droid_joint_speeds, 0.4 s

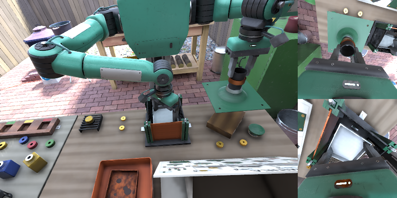R joints 90 18 -104 109 -95 77 -42, 475 6 916, 0 0 -100, -73 -68 0, 101. L joints 96 62 -83 124 99 -98 64, 461 275 1085, 0 0 -100, 0 -100 0, 44. Torso joints 655. Base. Camera 912 -6 1392, -75 -8 -65, 0 99 -12

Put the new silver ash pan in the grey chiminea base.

[-0.06, -0.01, -0.04, -0.02, -0.07, -0.04, 0.00, 0.04, 0.00, 0.00, 0.00, 0.00, 0.00, 0.00, 0.00, 0.69, 0.000, 0.000, 0.000, 0.000]
